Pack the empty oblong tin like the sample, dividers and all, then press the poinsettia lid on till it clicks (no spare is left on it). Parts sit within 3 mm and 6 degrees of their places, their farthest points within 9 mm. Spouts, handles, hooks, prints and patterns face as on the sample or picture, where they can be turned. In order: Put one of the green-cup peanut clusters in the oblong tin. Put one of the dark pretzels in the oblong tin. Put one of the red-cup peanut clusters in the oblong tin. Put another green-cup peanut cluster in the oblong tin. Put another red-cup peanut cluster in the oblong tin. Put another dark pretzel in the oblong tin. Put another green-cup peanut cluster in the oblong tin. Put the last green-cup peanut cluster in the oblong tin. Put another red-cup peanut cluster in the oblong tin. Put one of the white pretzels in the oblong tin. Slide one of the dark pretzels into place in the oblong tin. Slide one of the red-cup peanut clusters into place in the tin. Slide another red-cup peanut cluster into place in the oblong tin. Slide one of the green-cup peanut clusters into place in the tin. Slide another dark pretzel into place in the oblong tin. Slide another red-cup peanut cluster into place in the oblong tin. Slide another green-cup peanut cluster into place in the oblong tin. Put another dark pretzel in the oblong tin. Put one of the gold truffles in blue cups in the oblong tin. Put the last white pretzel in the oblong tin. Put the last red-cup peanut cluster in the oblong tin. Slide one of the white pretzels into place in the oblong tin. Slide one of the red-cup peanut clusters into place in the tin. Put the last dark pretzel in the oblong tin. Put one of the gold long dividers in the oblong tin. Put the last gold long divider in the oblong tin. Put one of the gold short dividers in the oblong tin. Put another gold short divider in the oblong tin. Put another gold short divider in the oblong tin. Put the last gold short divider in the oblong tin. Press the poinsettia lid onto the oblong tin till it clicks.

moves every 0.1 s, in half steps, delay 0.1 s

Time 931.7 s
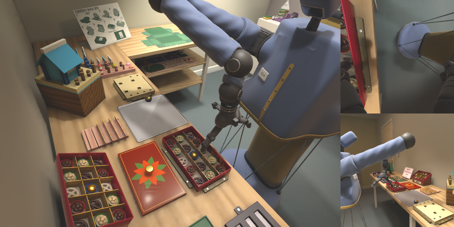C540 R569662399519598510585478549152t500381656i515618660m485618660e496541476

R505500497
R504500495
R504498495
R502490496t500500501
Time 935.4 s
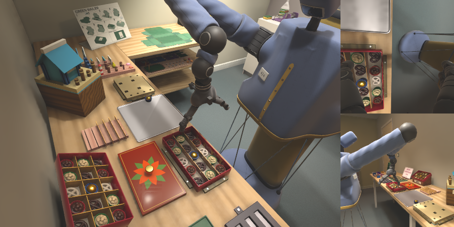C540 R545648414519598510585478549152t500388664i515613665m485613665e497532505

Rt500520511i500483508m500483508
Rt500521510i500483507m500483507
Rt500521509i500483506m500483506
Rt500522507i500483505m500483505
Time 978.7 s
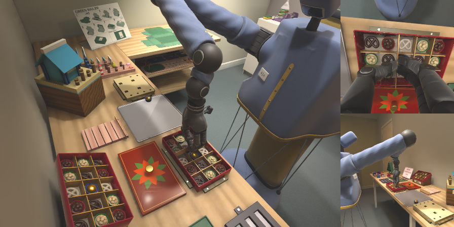C540 R530656383505600495551493415000t500490675i515508677m485509677e496538486

R502508499
R502508499
R502506499
hold
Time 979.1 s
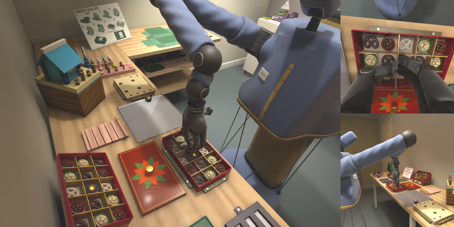C540 R530657383504600494551493415000t500490675i515509677m485509677e495539486

hold
Rt500513494i500488494m500489495
Rt500506498i500495498m500495498
Rt500499500i500501500m500501500
Rt500498500i500502500m500502500
Rt500498500i500502500m500502500
hold
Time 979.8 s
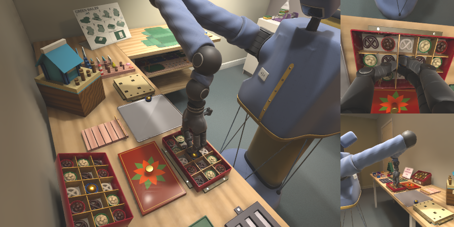C540 R530658383504600494551493415000t500488675i515511678m485511677e495539486

hold
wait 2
R503490498
R503482498
R502472499503500501500
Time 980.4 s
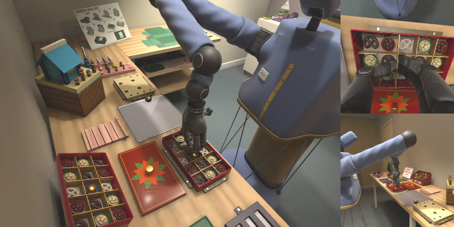C540 R530658383505600494551493415002t500487676i515511678m485511677e495539486

R503468501504500502500
R503476501515500509500t500499500i500502500m500502500e531452459
R502490503528500518500e567414405
R501496502537500524500t500498501e587410373
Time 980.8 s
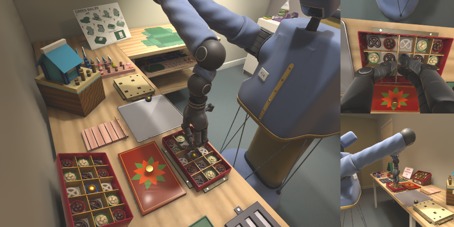C540 R529652383502600498552497414002t500487676i515512678m485512677e498533483

R499496503537500524500m500501501
R500500504528500518500e560466404
R498502504515500509500i500501500e543472444
R499508503e527482471
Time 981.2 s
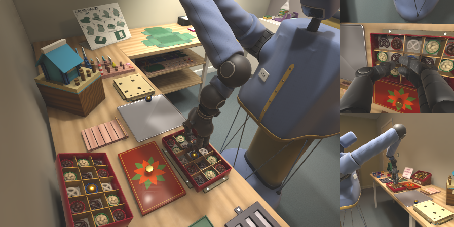C540 R529652385488597522550525417006t500485676i515513678m485514678e514519460

R503516501e514492481
R503522501e503504486
R503524498i500501501m500502500e497514488
R502522499
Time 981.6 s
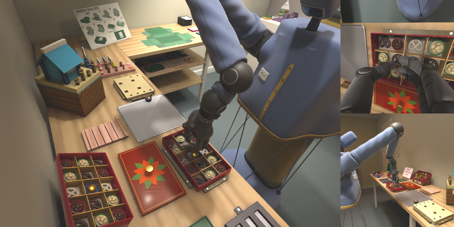C540 R528655385486596524550528418005t500485676i515513677m485512678e518516456

R502512499
R502504499
hold
Ri500503501
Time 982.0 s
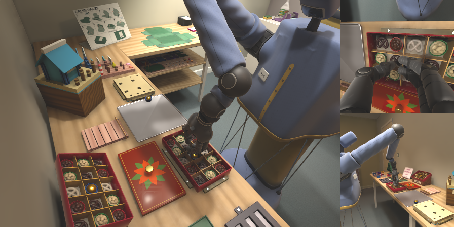C540 R528658385487596524550527418005t500485676i515512677m485512677e517518455

R503504501
Ri500504502m500504502
R503494501e507492496
R503482501i500505502e518476498
R497466502500496500500e520468509
R487454506498492501500i500500499m500499500e513468527
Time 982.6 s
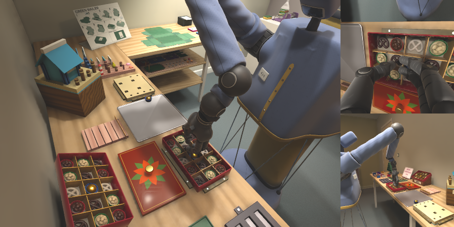C540 R528656385487596524550527418008t500485676i515515679m485515679e519515455

R457464518496474498500i500498499e495474555
R422484531493454493500e475486583
R394498542491440489500m500499499e461496606
R381502548490434488500e457502618
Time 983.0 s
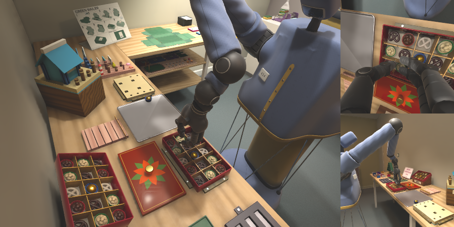C540 R519650388485597519564524427007t500485677i515515678m485515679e519510466

R381504548490430488500e461508618
R383502547492430488500e467514607
R383502544494432487500e474518588
R382502542496432486500e478518569
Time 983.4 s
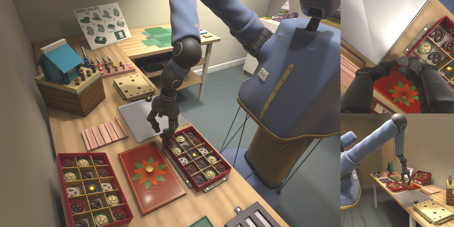C540 R495652398489599505593512465007t500485677i515514678m485514678e511511489

R382504542497432488500e481518548
R383504544500430488500e485516524
R387504542501432487500e489514498
R390504540504434488500e494514473
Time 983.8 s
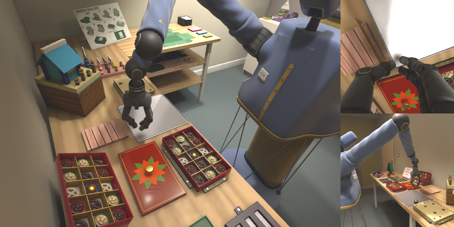C540 R473653406498600499600502507007t500485677i515514678m485514678e508514499

R411502531503446491500e494516466
R444500520502464496500e492518477
R473498510502482499500e491514489
R493498504501494502500e491512494
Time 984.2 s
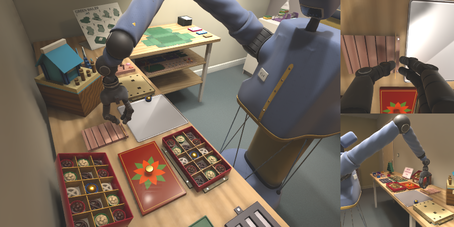C540 R451654415507600502587493549007t500485677i515514678m485514678e507516495

hold
hold
hold
R503496498
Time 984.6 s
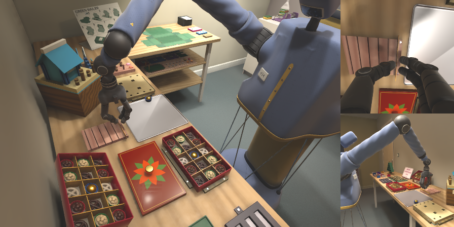C540 R450654416507600503585493552007t500485677i515514678m485514678e506517495

hold
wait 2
R502498499
R502502499e488520503
R502512499e478532507
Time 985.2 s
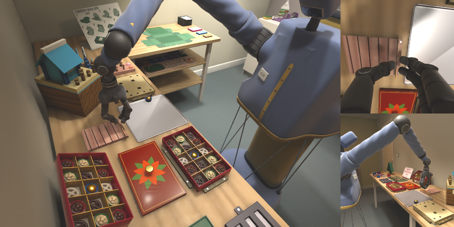C540 R450654415507600502585493552007t500485677i515514678m485514678e506516495

R502520499e474538507
R502526499e472544508
R502528499e472548511
R503522501e474544512
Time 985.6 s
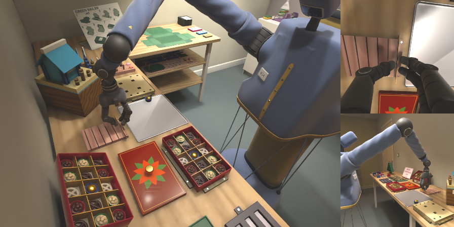C540 R450658415507600502585493552007t500485677i515514678m485514678e502522497

R503510498e481532507
Re489520502
hold
hold
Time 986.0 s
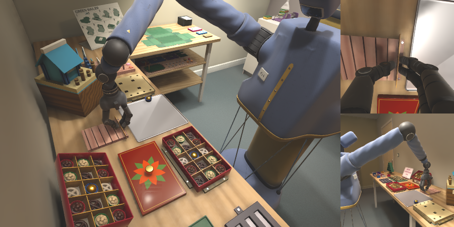C540 R450662415506600502585493552007t500485677i515514678m485514678e499528499

hold
Rt500504500i500496500m500497500
Rt500505500i500495500m500496500
Rt500505500i500495500m500496500
Rt500504500i500495500m500496500
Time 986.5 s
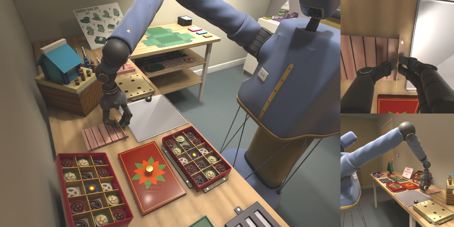C540 R450661415506600502585493552002t500488677i515512678m485512678e499528500

Rt500501500i500499500m500499500
Rt500508496i500494497m500495497
Rt500515492i500489494m500490495
Rt500519490i500485493m500486494
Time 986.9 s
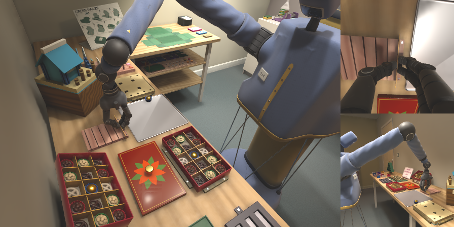C540 R450661415507600503585493552000t500490677i515510678m485510678e499528499

R502496499
R502486499e496508500
R502472499e496506505
R503450501m500487494
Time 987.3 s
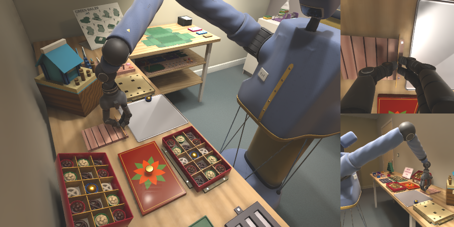C540 R450661415507600503585493552000t500491676i515510678m485510677e499528500

R507434500500502500500
R525442491500514500500
R549464483503528501500
R579486475502548499500
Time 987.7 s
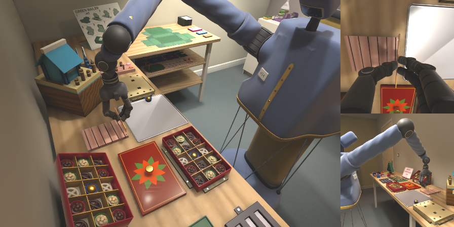C540 R453649414507600502589493546000t500491676i515510678m485510677e501524503

R603496467502564499500e490516521
R616502466502572499500e487522520
R619502464502572499500e487524513
R618502465499572498500e485528510
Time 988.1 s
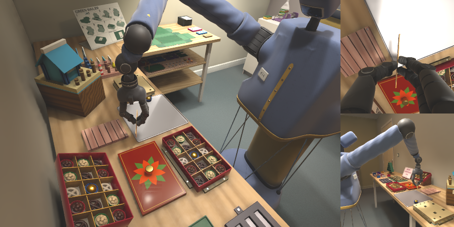C540 R474649408507600500600493502000t500491676i515510678m485510677e500526507

R616502466499572498500e486528504
R616502466499570498500e487526494
R616504466501570497500e487526487
R613502465499570498500e489524479
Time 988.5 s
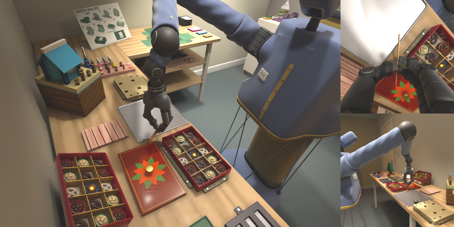C540 R495650402506600497591494459000t500491676i515510678m485510677e498530508

R612502466499570498500e489524472
R602502470499562498500e491520468
R573500477499544498500e495514474
R542500487499524498500e497510488
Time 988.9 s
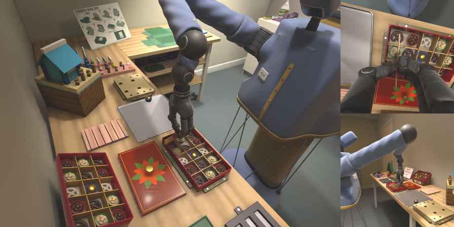C540 R519650394503600495558494419000t500491676i515510678m485510677e496533501

R517500496501510497500
hold
hold
R503498498499500498500
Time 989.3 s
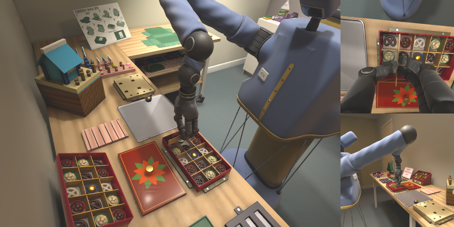C540 R522651393504600495552494415000t500491676i515510678m485510677e496534499

hold
hold
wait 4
R504500502503500498500
R507504503505500497500
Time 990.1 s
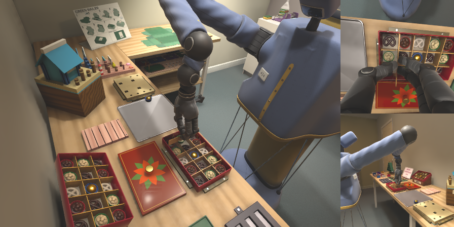C540 R522651393505600494552493415000t500491676i515510678m485510677e496534500

R506508501505500497500
R503508501504500495500
R502506499
R502504499
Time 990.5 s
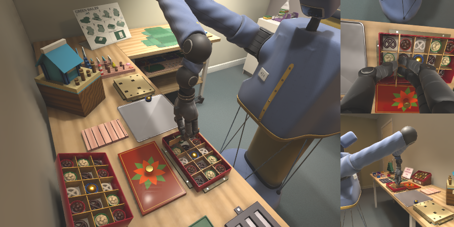C540 R523652394508600497551494414000t500491676i515510678m485510677e495535498

R501504497
R501504497
R501504497499500503500
R503506501497500507500
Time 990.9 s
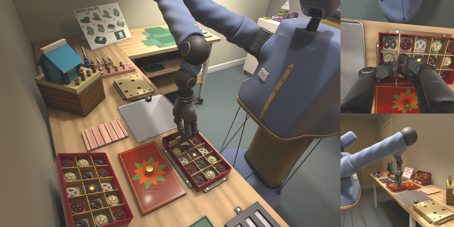C540 R522654394508600498551494414000t500491676i515510678m485510677e495537498

R506508501495500508500
R506508501497500507500
R504506500
R503506498
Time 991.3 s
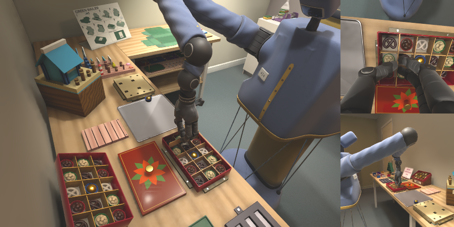C540 R523655394504600495552494415000t500491676i515510678m485509677e495537498

R502508499
R502510499
R502508499
hold
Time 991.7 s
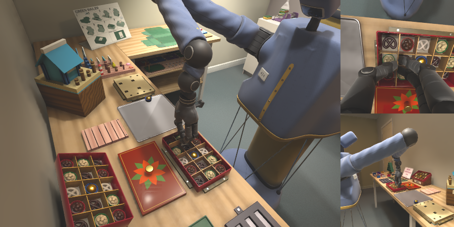C540 R523657394503600496552494415000t500491676i515510678m485509677e494538497

hold
hold
Rt500510495i500491496m500492496
Rt500502499i500498499m500499499
Rt500499500i500501500m500501500
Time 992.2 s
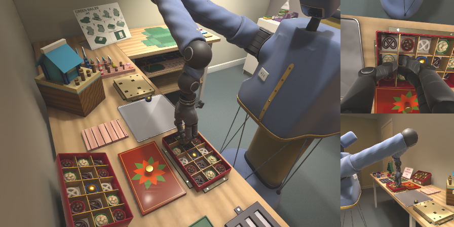C540 R523658394504600496552494415000t500491676i515510678m485510677e494538497

Rt500498500i500503500m500502500
Rt500497500i500503500m500503500
Rm500502500
Ri500501500
Rt500498500
hold
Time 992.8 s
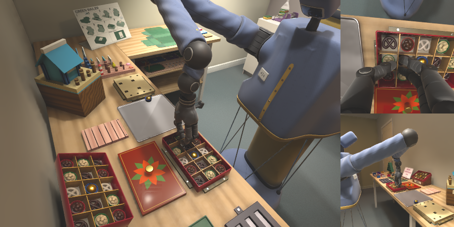C540 R523658394504600496552494415004t500487676i515513678m485513677e494539497

Ri500501500
R502496499
R502488499
R503478501t500499500
R504470500501500502500e509478503
R503470501508500505500
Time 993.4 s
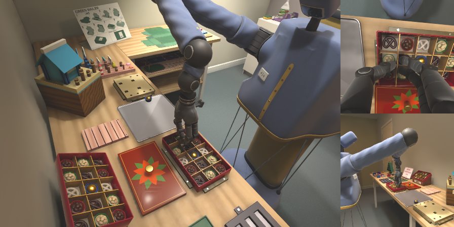C540 R522657394503600495552494415006t500485676i515514678m485513677e495537498

R503480501520500513500m500501501e540436429
R501492502532500520500e566412384
R501496502538500523500e573422365
R502498503535500521500
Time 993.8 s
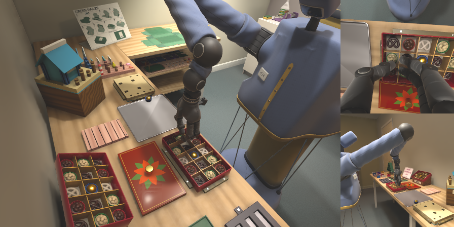C540 R522652395496600508552509415007t500484676i515514678m485514678e503525485

R500500504520500513500e542472425
R499506503509500506500e528476463
R499512503e518484479
R504520500e508496483
